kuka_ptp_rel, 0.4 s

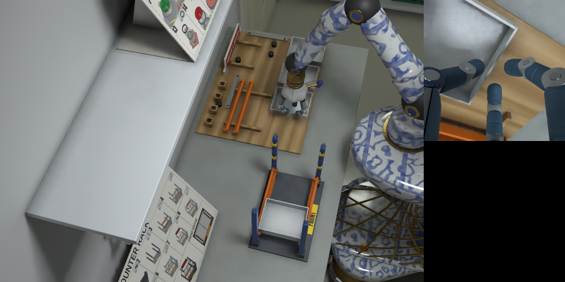R joints 25 39 14 118 -21 25 -84, 449 -98 65, -1 0 -100, 3 100 0, 26, tips 0 -21 146, 18 11 146, -18 11 147. Torso joints 577. Base. Camera 287 1074 1684, 21 -50 -84, -96 -28 -8

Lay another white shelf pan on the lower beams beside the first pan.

PTP_REL {A1 -1.32, A2 3.68, A3 -0.60, A4 -3.23, A5 -1.05, A6 -0.85, A7 0.06}
GRIP(25.7)
